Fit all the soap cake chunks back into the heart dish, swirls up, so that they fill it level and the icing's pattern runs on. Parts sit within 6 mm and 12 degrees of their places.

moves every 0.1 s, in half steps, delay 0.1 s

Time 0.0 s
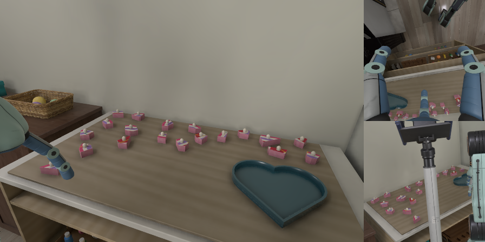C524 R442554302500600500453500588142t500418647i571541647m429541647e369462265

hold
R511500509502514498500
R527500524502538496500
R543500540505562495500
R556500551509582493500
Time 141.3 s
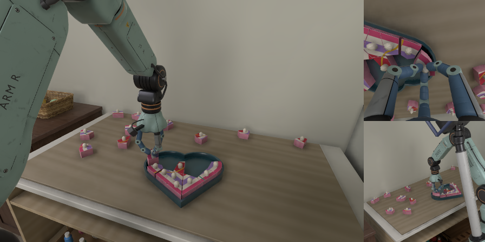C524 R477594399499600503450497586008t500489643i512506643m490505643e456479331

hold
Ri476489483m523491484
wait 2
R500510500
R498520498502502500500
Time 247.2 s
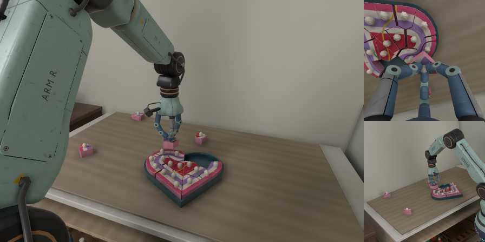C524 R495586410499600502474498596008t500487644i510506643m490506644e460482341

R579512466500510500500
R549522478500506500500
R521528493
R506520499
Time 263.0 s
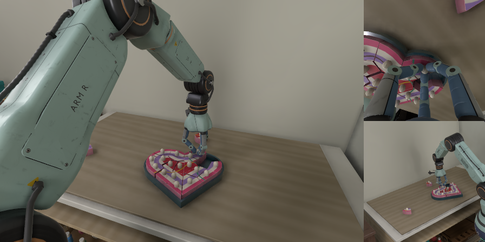C524 R515599410503600498599497484008t500489643i511506643m489506644e471492349

Rt500499500i501500500m499500500
R500498502t500497500i502502500m497501500
Rt500495500i504502500m496502500
R500494500t500483502i514508501m487508501
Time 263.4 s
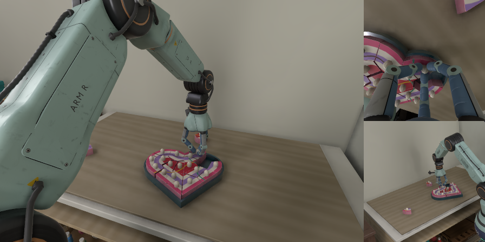C524 R515599410503600498599497484015t500486643i513508644m486508644e471492349

R500480500i513508502m487508502
R494468499500498500500t500498503i502501502m499501502
R465470504500488500500t500507499i492495498m509495498
R431480507500476502500t500502501i498499501m503498500
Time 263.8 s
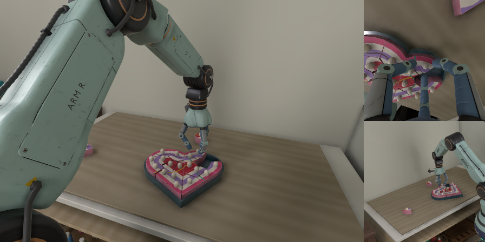C524 R514594410503600498599497486035t500475646i522513646m478513647e470490348

R402490510500466502500t500502501i498499501m502499501
R388494512500460502500t500507498i493496497m508495497
R377496513500456502500t500502500i498499500m501499500
R377500513500456502500t500507497i491495496m509495496
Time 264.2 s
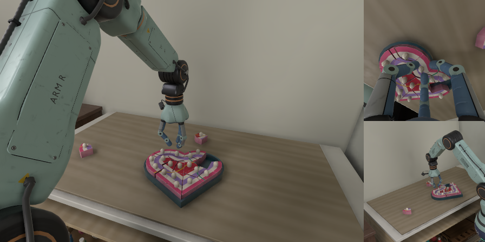C524 R492592412503600499599497513019t500482645i515509645m485509645e459486345

R377500513500456502500t500497502i503502502m496502502
R379500513500458502500
R377500513500458504500t500496502
R377500513500456504500
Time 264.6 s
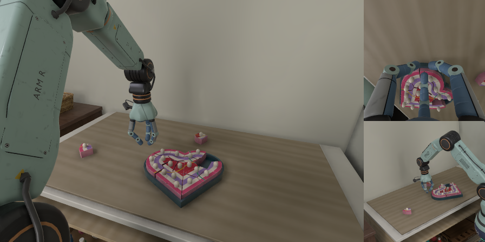C524 R465592415503600500590498544022t500480647i516510646m484509646e447483343

R379500513500456502500
R377500513500456502500
R377500513500456502500
R379500515500458502500
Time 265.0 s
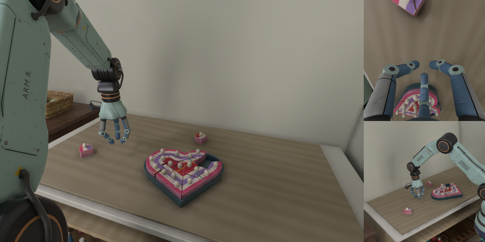C524 R435592417502600500567499574025t500479647i518510646m482510646e434484342

R381502513500458504500
R390504512500460504500
R412512509502468502500
R441518507502480502500
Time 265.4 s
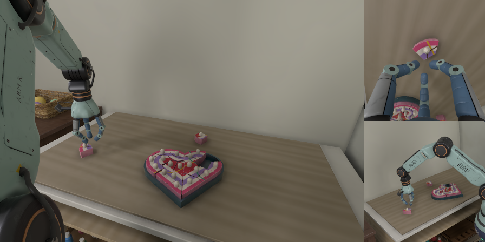C524 R413593419501600500545499589025t500479647i518510646m482510646e427488344

R469514504500490502500
R486506502500494502500
hold
R500500500500500500500
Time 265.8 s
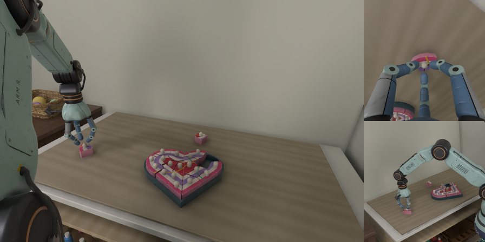C524 R406595420500600500538500592025t500479647i518510646m482510646e423490345

hold
hold
R506506501
R510512501500502502500
R508518501
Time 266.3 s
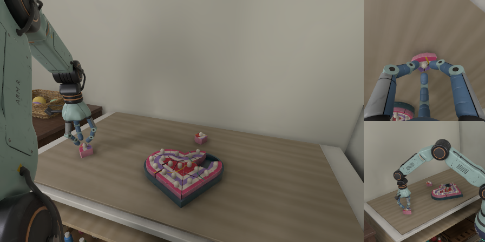C524 R407596420500600500538500592025t500479647i518510646m482510646e424491346

R502522500500500500500t500501500
R500522500t500505498i495497498m505497498
R500520500t500502500i498499500m502499500
R500512500t500505498i494496497m507496497
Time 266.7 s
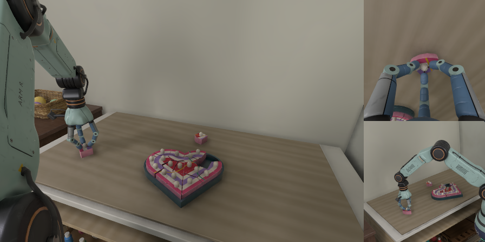C524 R408600420500600500539500592020t500482646i516509646m484509646e423492347

Rt500508497i490494495m511494495
Rt500515493i483490489m518490489
Rt500518490i478487485m522487484
Ri478488485m522488484
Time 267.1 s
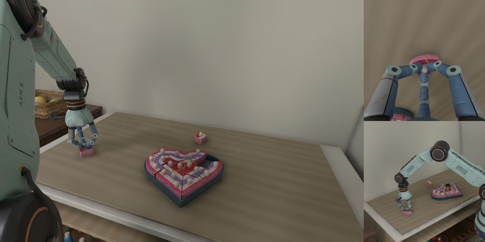C524 R408601420500600500539500592008t500488643i511506643m489506644e423493348

Ri478488485m522488484
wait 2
R512486500500508500500
R529470496500520500500
R560476489500540500500
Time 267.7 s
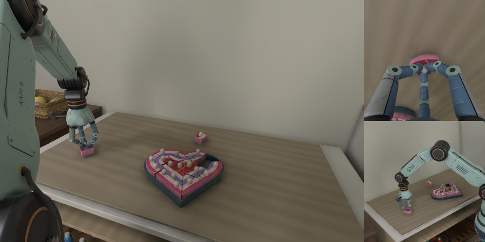C524 R411598420500600500545500589008t500488643i511506643m489506644e425491346

R588490487500560500500
R603496485500572500500
R605496483498574500500
R605486483498574498500
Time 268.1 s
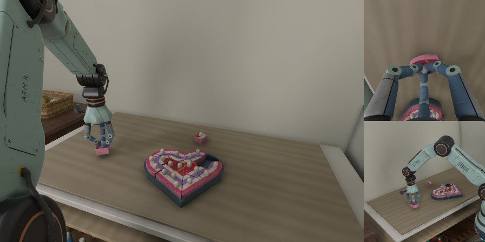C524 R429597417499600500579500561008t500488643i511506643m489506644e431487344

R607474483498574498500
R609468483500574498500
R607468483500572498500
R605468483498574498500
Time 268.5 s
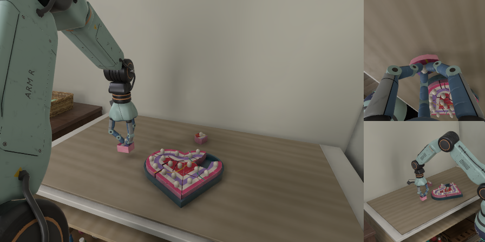C524 R456590414499600500600501502008t500488643i511506643m489506644e442482341

R605472485498574500500
R605480485500574498500
R609490483498574498500
R607498483498574498500
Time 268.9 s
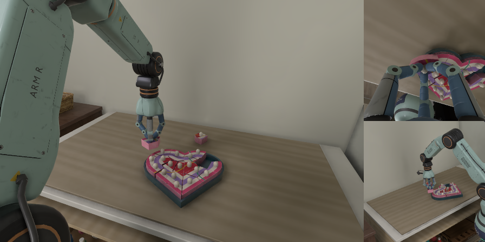C524 R476586411499600500589501454008t500488643i511506643m489506644e449480339

R609500485498574498500
R607500483500574498500i478490485m523489484
R607500483500574498500
R607500483498574498500
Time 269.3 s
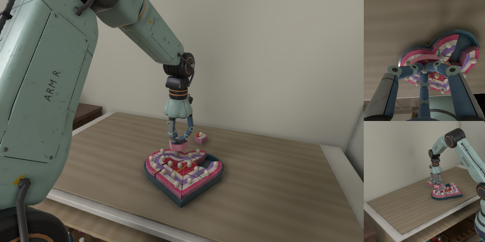C524 R503586407499600500544500410008t500488643i511506643m489506644e463483341

R607502483498574498500
R597504486498568498500
R582508488500558498500
R551522492500536498500
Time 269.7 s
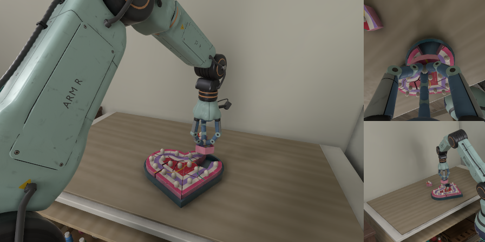C524 R524587404499600499494499400008t500488643i511506643m489506644e475488343

R521530497500514498500
R504524500
R498510500
R500504500
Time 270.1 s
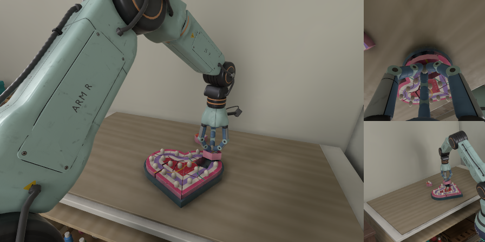C524 R527591404500600499488499401008t500488643i511506643m489506644e477490345

hold
hold
hold
R498500502500498502500
R498502504498498502500
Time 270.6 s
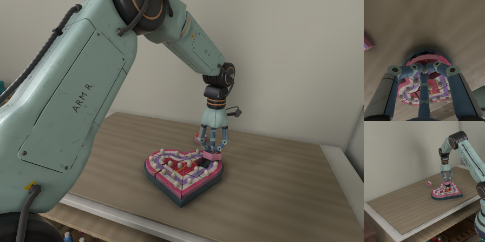C524 R527592404500600499488499401008t500488643i511506643m489506644e477490345

R500504502498498502500
R500506502
R500508500
R500508500
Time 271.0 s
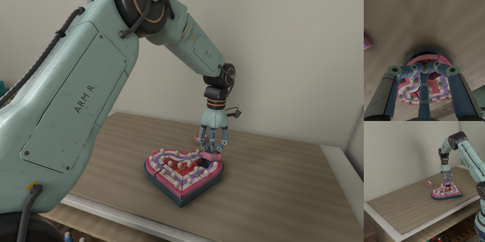C524 R527593404498600498489498401008t500488643i511506643m489506644e478491346

R500506500
hold
hold
hold
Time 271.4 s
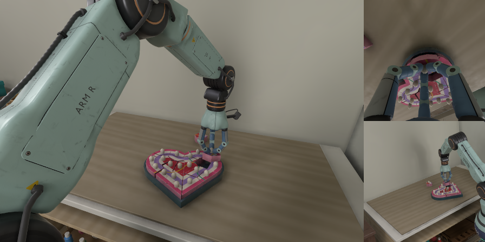C524 R527594404498600498489498401008t500488643i511506643m489506644e478492346

hold
R500510500
R500520500
R500520500i477490485m523490484
R500516502
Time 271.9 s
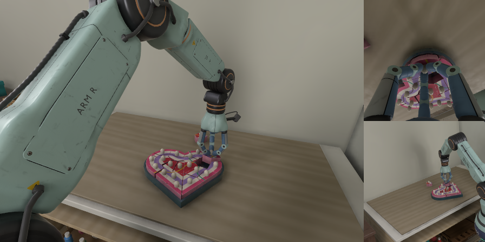C524 R527597404498600498489498401008t500488643i511506643m489506644e478493347

R500512502
R502508502
hold
hold
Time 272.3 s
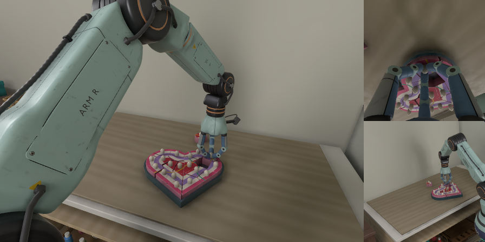C524 R527599405498600498489498401008t500489643i511507644m489507644e479494348

hold
Rt500507496i488494493m513494493
Rt500499500i499500500m501500500
Rt500498500i502501500m498501500
Rt500496500i503502500m497502500
